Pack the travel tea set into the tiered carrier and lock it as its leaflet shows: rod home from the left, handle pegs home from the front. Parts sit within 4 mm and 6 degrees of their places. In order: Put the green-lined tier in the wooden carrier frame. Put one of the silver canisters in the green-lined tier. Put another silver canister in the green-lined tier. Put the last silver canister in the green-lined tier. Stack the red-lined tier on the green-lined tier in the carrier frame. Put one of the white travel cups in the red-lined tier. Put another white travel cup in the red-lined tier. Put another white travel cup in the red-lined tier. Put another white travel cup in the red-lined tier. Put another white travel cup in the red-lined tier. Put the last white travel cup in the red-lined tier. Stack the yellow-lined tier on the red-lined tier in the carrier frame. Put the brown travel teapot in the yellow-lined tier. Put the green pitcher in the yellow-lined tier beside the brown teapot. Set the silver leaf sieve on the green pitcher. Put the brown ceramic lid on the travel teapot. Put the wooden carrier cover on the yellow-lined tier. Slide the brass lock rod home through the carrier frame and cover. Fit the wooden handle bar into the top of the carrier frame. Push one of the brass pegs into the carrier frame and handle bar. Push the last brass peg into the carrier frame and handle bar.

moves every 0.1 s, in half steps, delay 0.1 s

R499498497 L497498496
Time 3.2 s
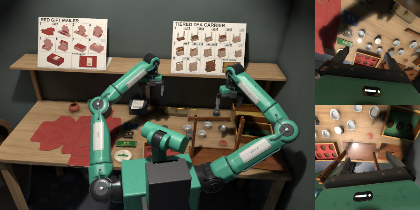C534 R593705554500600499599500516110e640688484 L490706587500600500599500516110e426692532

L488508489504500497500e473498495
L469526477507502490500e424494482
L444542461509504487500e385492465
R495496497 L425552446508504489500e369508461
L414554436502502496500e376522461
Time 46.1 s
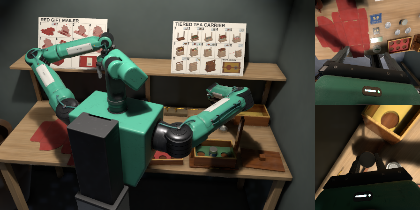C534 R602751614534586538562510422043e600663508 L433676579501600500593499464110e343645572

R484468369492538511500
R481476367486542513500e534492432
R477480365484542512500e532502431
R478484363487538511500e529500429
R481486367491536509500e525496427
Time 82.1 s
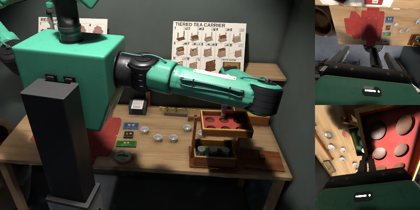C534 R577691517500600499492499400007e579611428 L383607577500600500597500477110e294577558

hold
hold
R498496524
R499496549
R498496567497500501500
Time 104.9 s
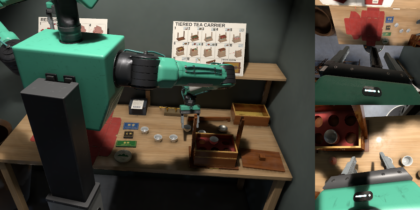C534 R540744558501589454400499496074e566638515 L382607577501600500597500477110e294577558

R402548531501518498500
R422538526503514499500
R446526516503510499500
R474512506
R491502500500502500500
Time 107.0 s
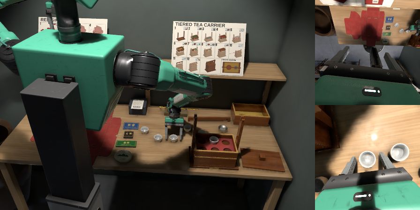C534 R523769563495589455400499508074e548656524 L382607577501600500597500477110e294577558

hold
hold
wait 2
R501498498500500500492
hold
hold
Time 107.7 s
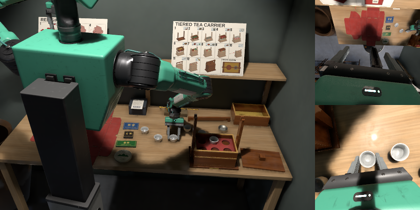C534 R523769564495589454400499508049e548656524 L382607577501600500597499477110e294577558

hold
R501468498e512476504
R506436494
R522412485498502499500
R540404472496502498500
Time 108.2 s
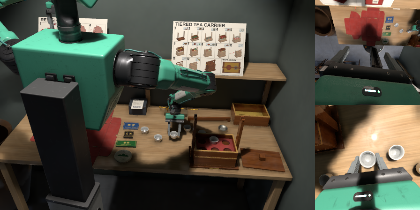C534 R525758562495589454400499508049e555648522 L382607577501600500597499477110e294577558

R557398465496502498500
R567402459496504498500
R582414453496502498500
R593428445496500498500
R599452438
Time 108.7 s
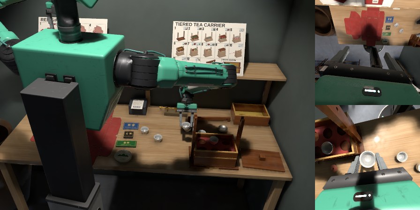C534 R544734551496588453400501510049e572632506 L382607577501600500597499477110e294577558

R601476430498498499500
R598496419500496500500
R588510411503496499500
R572524407502500501500e521484432
R557534406501502503500e514492444
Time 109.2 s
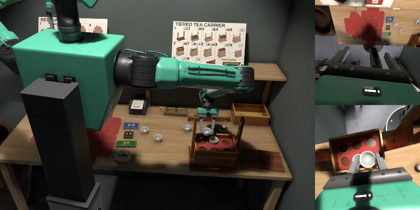C534 R569734530497588453400501508049e581625485 L383607577501600500597500477110e294577558

R540534426
R527528449502500501500
R513514475
R503504490
hold
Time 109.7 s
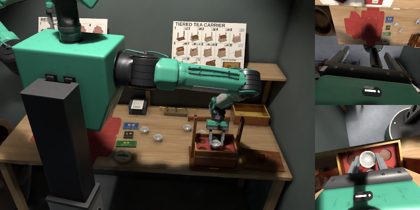C534 R576740518495589454400499509049e582625478 L383607577501600500597500477110e294577558

R498496499
R498496499
hold
hold
hold
R499508497499500502500
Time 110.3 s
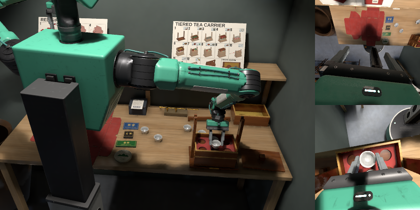C534 R576740518495589454400500509049e582625478 L383607577501600500597500477110e294577558

R499520497498500504500
R498522499
R497520501
R496516498
R497514496
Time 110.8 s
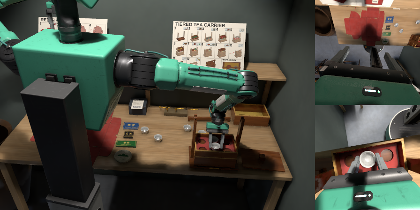C534 R576746518494588453400498509049e581629481 L383607577501600500597500477110e294577558

R499508497
R498502499
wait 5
R498496499
hold
hold
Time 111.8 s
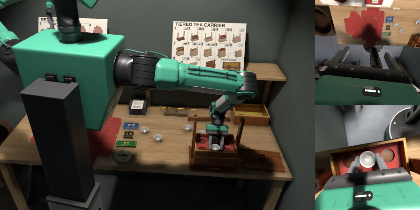C534 R576747518494588454400498509049e581629482 L383607577501600500597500477110e294577558

hold
R498498499500500500515
R498498499500500500506
hold
hold
R498484499
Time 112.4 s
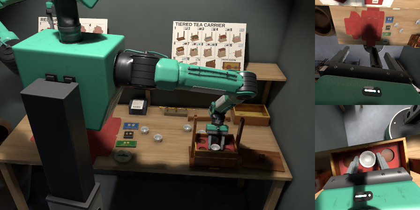C534 R576747518494588453400498509055e581629482 L383607577501600500597500477110e294577558

R497458501
R501442519503488499500
R508442548504472500500
R511456581508456502500
R511480606510442503500e485504569
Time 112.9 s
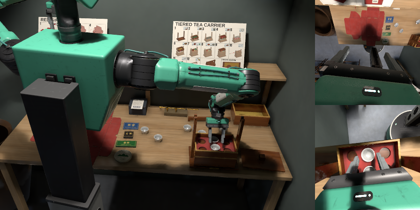C534 R577736525500590456400497495055e582625482 L383607577500600500597500477110e294577558

R509500618511434501500e479510582
R505510623512430502500e473518583
R495522615513428505500e471524571
R481536608512426507500e467528571
R469550597511428506519
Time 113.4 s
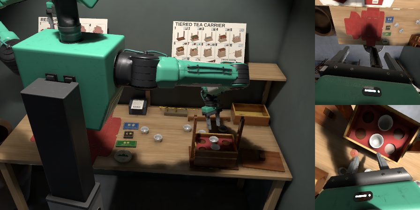C534 R578739557519594472423497436055e575629502 L383607578500600500597500477110e294577558

R458560586510432507500
R459558569510444507500
R466546547508458506500
R480526525505474503500
R491512509
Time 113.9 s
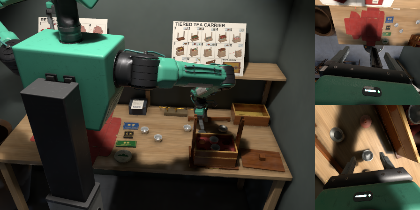C534 R569753577523597491466500406074e567638513 L382607578501600500597500477110e294577558

hold
hold
hold
hold
hold
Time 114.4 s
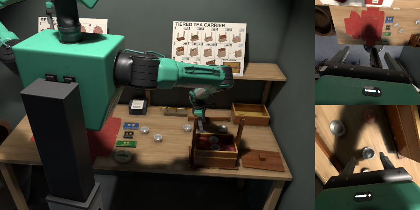C534 R568754577523597492466500406074e567638513 L382607577501600500597500477110e294577558

hold
hold
hold
R500520496499500502500
R499542493
R499552493499500502500
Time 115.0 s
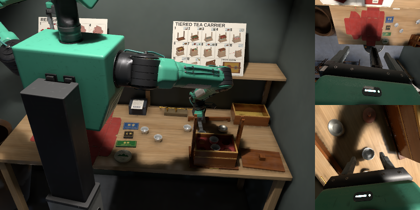C534 R569758576522597491466499406074e565641514 L382607577501600500597500477110e294577558

R500550496
R499544497
R498536499
R499520497
hold
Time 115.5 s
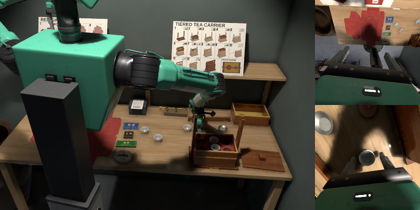C534 R569769576522597491466499406074e560649516 L382607577501600500597500477110e294577558

hold
R499498497500500500470
hold
hold
hold
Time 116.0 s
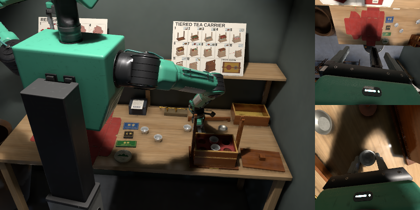C534 R569769576522597491466499406048e560649516 L382607577501600500597500477110e294577558

hold
R499498497500500500493
hold
R501498498500500500504
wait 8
R502470496
R504438493502502501500
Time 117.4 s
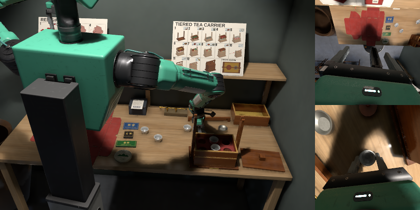C534 R569765576522597491466499406048e561647516 L382607578501600500597500477110e294577558

R513414480502510501500
R525406461500520500500e550434458
R536400449500528500500
R541402440500532500500
R546412427500536500500
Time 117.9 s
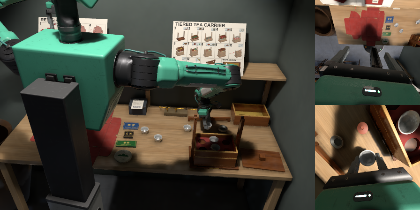C534 R576743566520597488449500414048e575630501 L383607577501600500597500477110e294577558

R551428414497538501500
R555452402497538501500
R556476396500536500500
R552502399500530500500
R546520409500526500500
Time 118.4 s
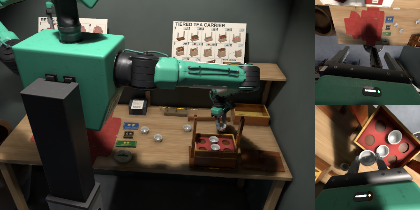C534 R590733541515597482424499435048e583621478 L383607577501600500597500477110e294577558

R528536444500518500500
R509542480
R497528496
hold
R499498497
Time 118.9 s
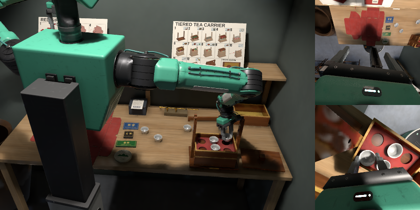C534 R594741534513597481419499441048e583624476 L383607578500600500597500477110e294577558

hold
hold
hold
hold
hold
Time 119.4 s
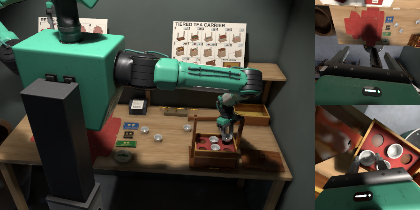C534 R594741533513597481419499441048e583624476 L383607577500600500597500477110e294577558

hold
R496496500
hold
hold
hold
R495508502498500499500
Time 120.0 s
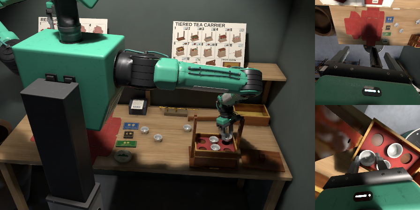C534 R594740534513597481419499441048e583624476 L383607577501600500597500477110e294577558

R493518505e495510527
R494522503e495510531
R497520501500500500500e495512522
R497518496
R497516496
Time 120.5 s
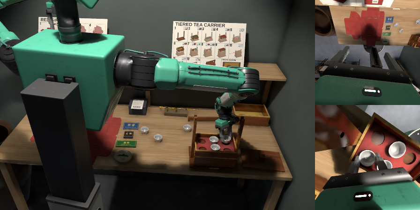C534 R593746535513597479419499441048e582626481 L383607577501600500597500477110e294577558

hold
R498500499
R498498499
hold
R498498499500500500515
R498498499500500500506
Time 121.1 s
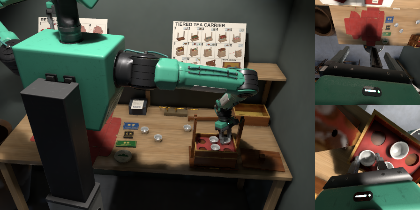C534 R593748534514597480419499441050e582627482 L383607577501600500597500477110e294577558

R498492499
R498472499
R497448501500500500520
R482440517500496500500
R461446538503492499500
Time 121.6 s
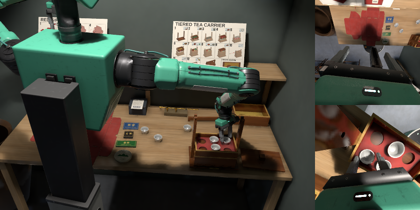C534 R593741535513597480419499441067e583623479 L383607577500600500597500477110e294577558

R440468565504488497500
R430490585504486497500
R423504593505484498500
R423510593508484498500e474518582
R423520588510486498500
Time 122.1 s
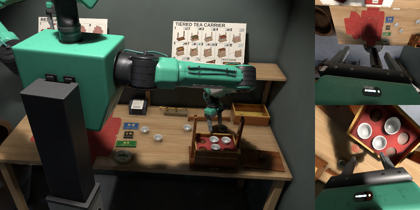C534 R576736555517597485427502431074e579626493 L383607578500600500597500477110e294577558

R422528585513484498500
R423538579513484498500
R428544579513486498500
R430546580513486498500
R437544575513486498500
